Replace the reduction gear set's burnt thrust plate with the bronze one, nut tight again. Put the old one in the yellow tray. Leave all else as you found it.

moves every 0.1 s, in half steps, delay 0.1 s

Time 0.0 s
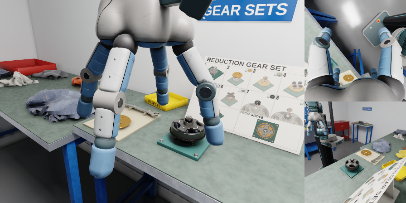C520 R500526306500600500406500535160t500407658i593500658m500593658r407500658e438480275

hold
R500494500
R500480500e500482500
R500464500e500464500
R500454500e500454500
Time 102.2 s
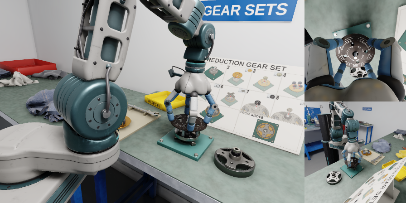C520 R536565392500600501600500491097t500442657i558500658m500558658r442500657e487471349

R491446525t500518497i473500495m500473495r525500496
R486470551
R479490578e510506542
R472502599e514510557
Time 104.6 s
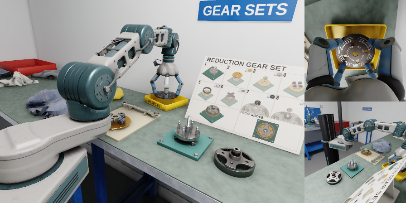C520 R524575486500600500600500491097t500442657i558500658m500558658r442500657e491507422

hold
hold
R501514498
R503530499
R502538501
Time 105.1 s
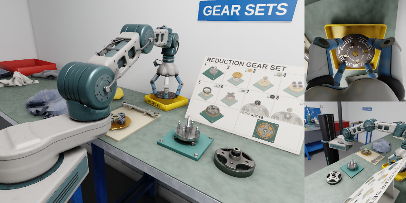C520 R524576486500600500600500491097t500442657i558500658m500558658r442500657e491507422

R502534501e507518503
R500526500e506514501
R500522500i474500495m500474495
Rt500509500i484500499m500484499r515500499
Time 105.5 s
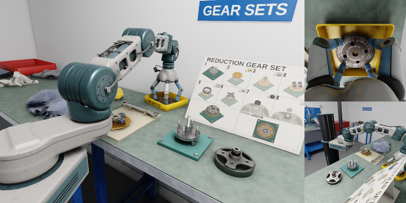C520 R525584486500600500600500491097t500442657i558500658m500558658r442500657e492510422

R498502499t500493501i504500501m500504501r495500501
Rt500482500i517500500m500518500r482500500
Rt500479499i521500499m500521499r479500499
Rt500486499i517500499r483500499
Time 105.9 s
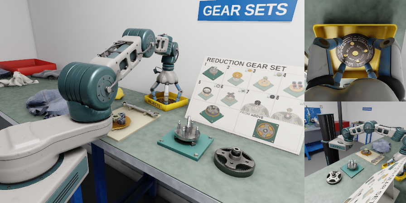C520 R525586486500600500600500491107t500436658i562500658m500561658r439500658e492510422

Rt500495500i508500499m500508499r492500499
Ri502500500m500502500r498500500
hold
hold
R500500500
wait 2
R500482500
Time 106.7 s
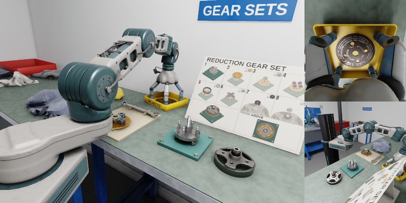C520 R525586486500600500600500491137t500422658i578500658m500578657r422500657e492510422

R500462500
R497438497
R493426490498498499500
R477432472500496500500
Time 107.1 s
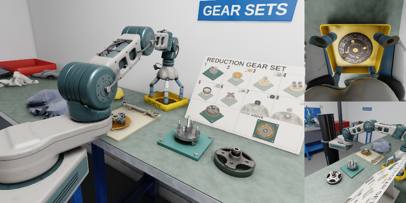C520 R524578486500600500600500491137t500422658i578500658m500578657r423500657e491508422

R456450452500494500500
R439472425499492502500e480414417
R425490412499492502500e474418405
R417500405499490502500e469426401
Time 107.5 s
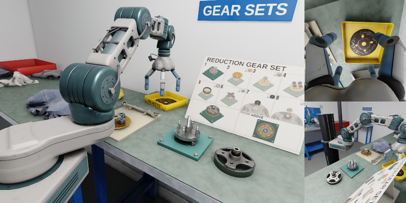C520 R516567476500600501600500495137t500422658i578500658m500578658r423500657e487493410

R416500404497490501500e467438407
R417500405497490501500
R419500405499490502500
R419500405499490502500
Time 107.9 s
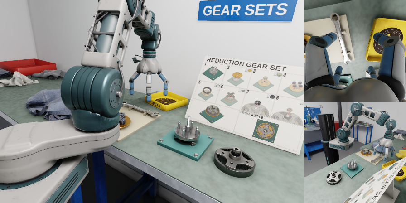C520 R499567456501600500600499502137t500422658i578500658m500578658r423500657e480479390

R417500405499490502500
R417500406497490501500
R419502407497490501500
R427510418497490503500
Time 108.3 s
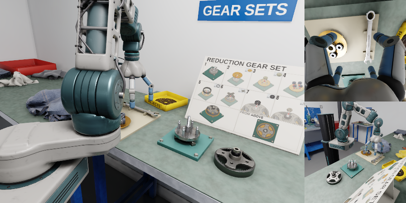C520 R482567436501600501600499509137t500422658i578500658m500578658r423500657e474471371

R437518429498492504500
R458526455
R479528478497498501500
R493520495
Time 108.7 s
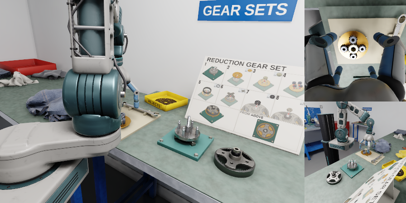C520 R469571421500600501599500515137t500422658i578500658m500578658r423500657e471468359

R498508499
hold
hold
hold
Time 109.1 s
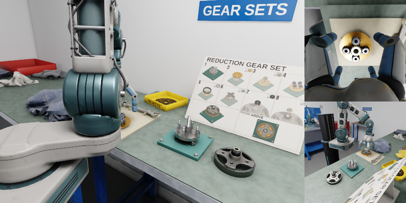C520 R468573420500600500599500515137t500422658i578500658m500578658r423500657e471468360

R502514501
R502528501
R500536500
R500538500
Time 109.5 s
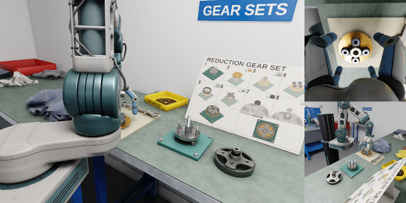C520 R469577420500600499599500515137t500422658i578500658m500578658r423500657e471469362

R501532498
R500524500
R501514498
hold
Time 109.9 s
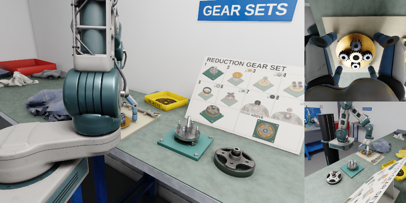C520 R469583420500600499599500515137t500422658i578500658m500578658r423500657e471470367

hold
Rt500505500i495500500m500495500r505500500
hold
Rm500495500r505500500
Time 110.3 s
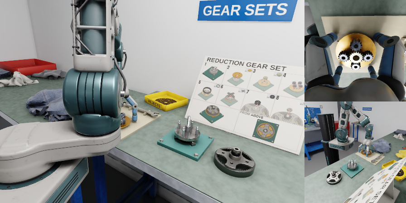C520 R469584420500600500599500515132t500424658i576500658m500576658r424500657e471470367

Rt500505500i495500500m500495500r505500500
Rt500505500i495500500m500495500r505500500
Rt500505500i495500500m500495500r506500500
Rt500505500i495500500m500495500r506500500
Rt500505500i499500500m500495500r506500500
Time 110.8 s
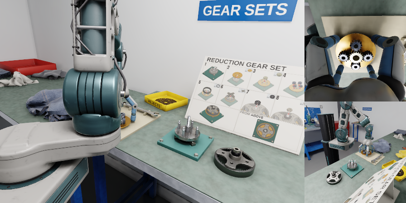C520 R469584420500600500599500515119t500431658i570500657m500569657r431500657e471470367

Rt500499500i501500500m500499500r505500500
Rt500504500i492500500m500493500r507500500
Rt500505500i489500500m500491500r508500500
Rt500507500m500491500
Rt500507500i490500500m500490500r509500500
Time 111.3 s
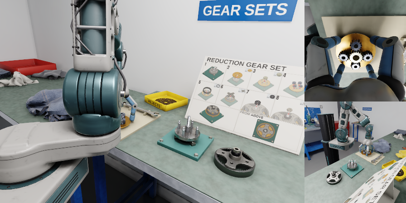C520 R469583420500600500599500515110t500435657i565500657m500564657r438500657e471470367

R500504500500498500500t500508500i490500500m500489500r511500500
R500504500t500509500i488500500m500488500r512500500
R500504500500500500500t500509499i488500499m500488499r513500499
Rt500508499i487500499m500486499r514500499
Rt500509499i485500498m500485498r515500498
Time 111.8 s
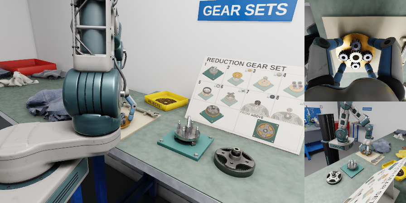C520 R469583420500600500599500516097t500442657i559500657m500558657r443500657e471470367

Rt500510499i484500498m500484498r517500498
Rt500511499i483500498m500482498r518500498
Rt500512499i481500498m500481498r519500497
Rt500513499i480500498m500479498r521500497
Rt500514498i478500497m500478497r522500496
Ri477500497m500477496r524500496
Rt500515498i476500497m500475496r525500496
R500502500t500516498i474500496m500474496r526500495
R500492500t500517498i473500496m500473495r528500495
R500478500t500518497i472500495m500471494r529500494
R500456500t500519497i470500495m500470494r530500494
R500436500t500520497i469500494m500469494r532500493
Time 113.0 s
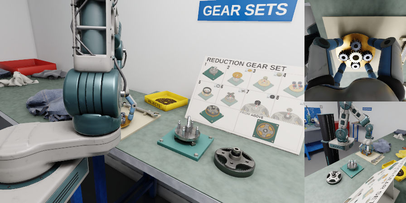C520 R469582420500600500599500515097t500442657i559500657m500558658r443500657e471469365

R503418499t500521496i468500493m500467493r533500492
R508410497t500522496i466500493m500466492r534500492
R525422489t500523496i465500492m500465492r535500491
R543440482i464500492m500463492r537500491
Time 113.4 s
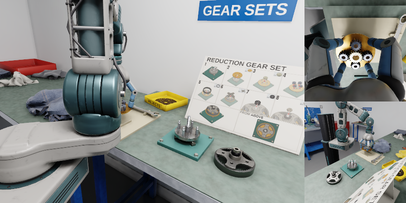C520 R470566420500600500599500516097t500442657i559500657m500558658r443500657e471468355

R567460473
R583474466
R591488462e512500473
R594494461
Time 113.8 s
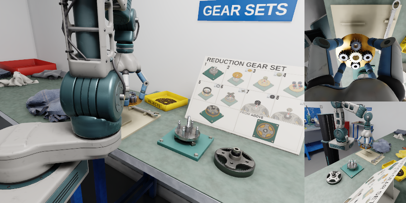C520 R482557415500600500599500516097t500442657i559500658m500558658r443500657e472468347

R595498459
R593498462
R593498462
R594496461
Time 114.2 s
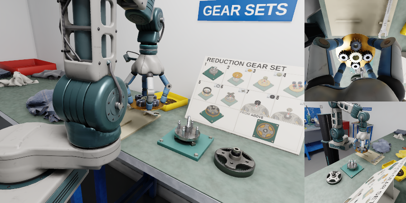C520 R502557406499600500599501516097t500442657i559500658m500558658r443500657e475468344

R594496461
R591496462
R586498464
R577498469
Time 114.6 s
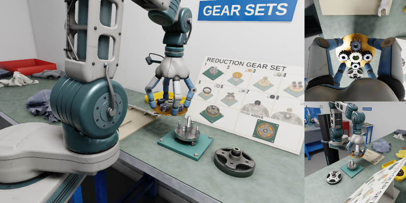C520 R522558398499600500599501516097t500442657i559500658m500558658r443500657e480469345

R558496478
R538496484
R517496492
hold
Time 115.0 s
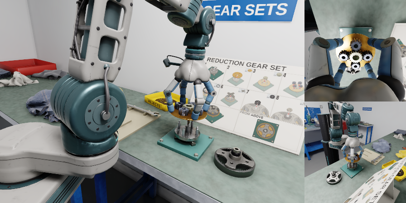C520 R536558393499600500599501516097t500442657i559500658m500558658r443500657e485470346

R499494502
hold
hold
R497508501
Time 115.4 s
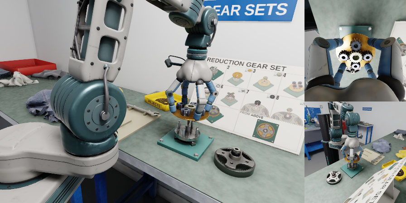C520 R536558392500600500599500516097t500442657i559500658m500558658r443500657e486470346

R497520501
R498532499
R498536499e514508502
R498532499
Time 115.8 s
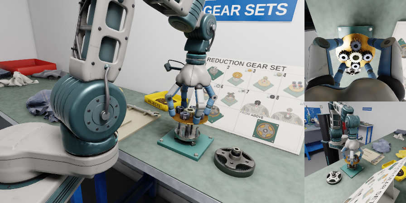C520 R536562393500600500599500516097t500442657i559500658m500558658r443500657e487471347

R498524499
R498512499
R500502500500498500500
hold
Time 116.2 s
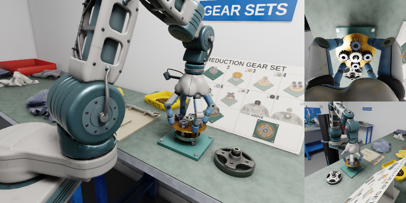C520 R536569393500600500599500516097t500442657i559500658m500558658r443500657e489472348

R500494500
hold
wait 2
R500500500
R498504499
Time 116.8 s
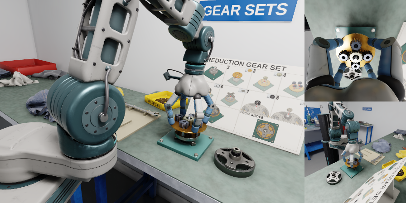C520 R536569392500600500599500516097t500442657i559500658m500558658r443500657e489472348

R498506499
R500506500
R498510499
R497510501
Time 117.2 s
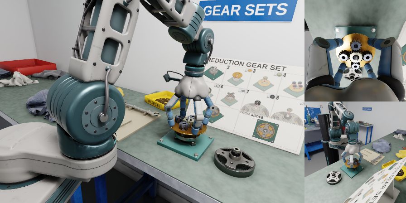C520 R536571392500600500599500516097t500442657i559500658m500558658r443500657e489472348

R497508501
R499506502
R500508500
R498508499
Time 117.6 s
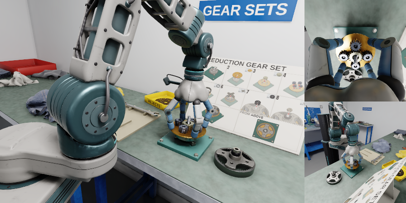C520 R536574392500600500599500516097t500442657i559500658m500558658r443500657e490473349

R497506501
R497502501
hold
hold
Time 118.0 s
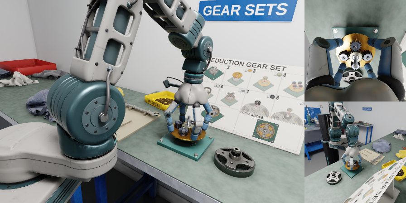C520 R536576392500600500599500516097t500442657i559500658m500558658r443500657e491473350

hold
hold
R497500501m500464491r536500491
Rt500514499i476500497m500476496r524500496
Rt500495501i500500501m500500501r499500501
